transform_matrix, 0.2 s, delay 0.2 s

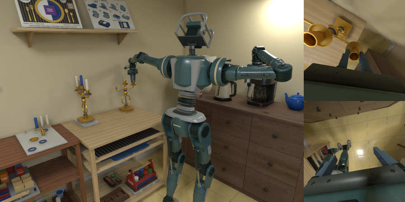R 300 -334 409, 0 0 -100, 0 -100 0, 110. L 167 807 293, 0 0 -100, 99 16 0, 29. Base. Camera -1181 -810 696, 68 68 -28, 70 -71 -2
right matrix: 1.000 0.001 0.000 0.300 0.001 -1.000 0.003 -0.334 0.000 -0.003 -1.000 0.409; gripper: 0.110
left matrix: -0.160 0.987 0.002 0.167 0.987 0.160 -0.002 0.807 -0.002 0.002 -1.000 0.293; gripper: 0.029
base: 0.000 0.000 0.000

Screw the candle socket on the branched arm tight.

right matrix: 1.000 0.001 0.000 0.300 0.001 -1.000 0.004 -0.335 0.000 -0.004 -1.000 0.409
left matrix: 0.678 0.735 0.008 0.168 0.735 -0.678 -0.002 0.807 0.004 0.008 -1.000 0.294; gripper: 0.017
